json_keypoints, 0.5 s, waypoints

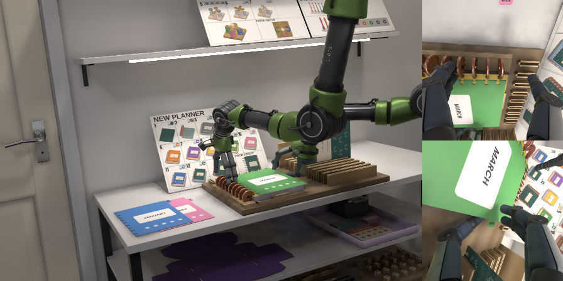R 508 153 844, 61 43 -67, 54 39 74, 27, tips 0 -23 146, 12 21 147, -12 21 146. L 570 346 853, 4 -1 -100, 100 -8 4, 126, tips 0 73 145, 12 -71 147, -12 -71 147. Base. Camera -796 1016 1295, 89 -41 -21, -43 -90 -8
{"right": {"points": [435.1, 101.7, 924.7, 495.1, 144.2, 826.9, 520.7, 162.6, 862.0], "thumb": [0.0, -23.0, 146.0], "index": [11.5, 21.3, 146.6], "middle": [-11.5, 21.3, 146.3]}, "left": {"points": [565.1, 346.9, 972.7, 642.3, 339.9, 855.5, 496.8, 351.9, 850.0], "thumb": [0.0, 72.5, 145.2], "index": [11.5, -71.2, 146.5], "middle": [-11.5, -70.9, 146.7]}, "base": [0.0, 0.0, 0.000]}

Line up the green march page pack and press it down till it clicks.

{"right": {"points": [435.0, 102.4, 926.2, 496.3, 146.0, 830.4, 519.3, 162.5, 861.9], "thumb": [0.0, -18.2, 144.0], "index": [11.5, 21.4, 146.6], "middle": [-11.5, 21.4, 146.3]}, "left": {"points": [565.1, 342.8, 973.6, 642.3, 335.8, 856.4, 496.8, 347.8, 850.9], "thumb": [0.0, 72.2, 145.6], "index": [11.5, -71.2, 146.8], "middle": [-11.5, -70.6, 146.5]}}
